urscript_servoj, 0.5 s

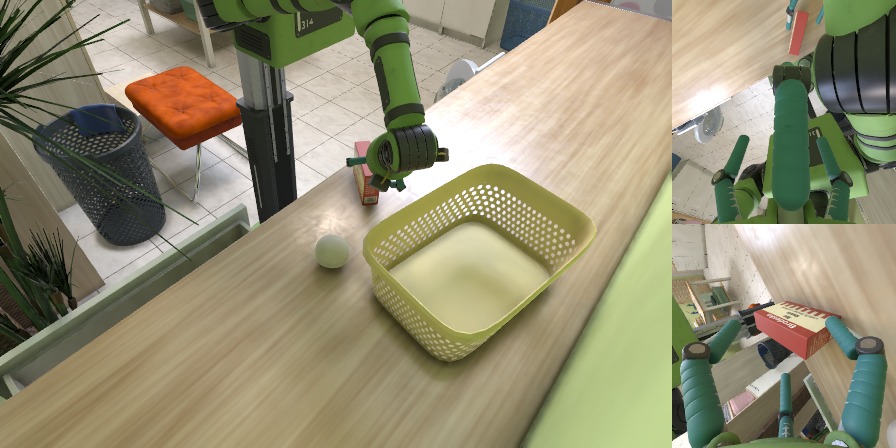R joints 110 -14 148 73 52 99 -115, 432 -153 1014, -57 47 -68, 77 1 -63, 99. L joints 151 1 -107 72 -28 98 -114, 346 -54 1343, 0 0 -100, 0 -100 0, 102. Torso joints 789. Camera 807 -702 1533, -45 51 -73, 74 67 2
servoj([1.9242, -0.2525, 2.5790, 1.2777, 0.9075, 1.7222, -1.9987]) # right
rq_move(8) # right
servoj([2.6366, 0.0128, -1.8695, 1.2600, -0.4908, 1.7133, -1.9868]) # left
rq_move(0) # left
set_torso([0.789])

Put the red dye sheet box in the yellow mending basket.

servoj([1.8294, -0.3007, 2.5806, 1.3378, 0.9798, 1.6136, -2.0608]) # right
servoj([2.6370, 0.0130, -1.8695, 1.2608, -0.4907, 1.7127, -1.9864]) # left
